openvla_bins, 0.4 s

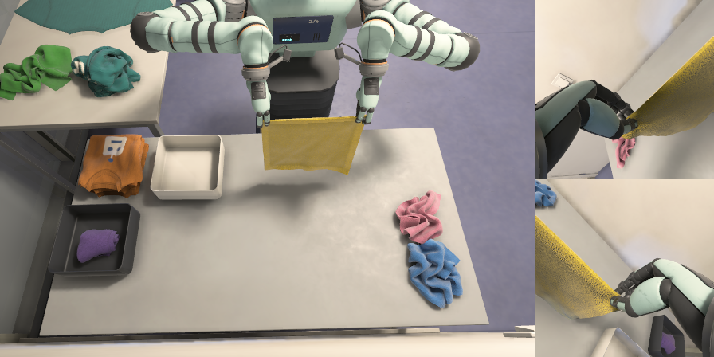R -10 -152 850, 4 42 91, 3 91 -42, 0, tips 17 34 104, 19 47 106, 3 43 103. L 238 -160 846, 3 42 91, -2 -91 42, 0, tips 14 -34 103, 18 -47 105, 3 -46 104. Base. Camera 1797, -3 -42 -91

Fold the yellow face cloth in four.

130 126 128 128 128 128 0 128 128 128 128 128 128 128 128 128 130 126 128 128 128 128 0 128 128 128 128 128 128 128 128 128 128 128 128
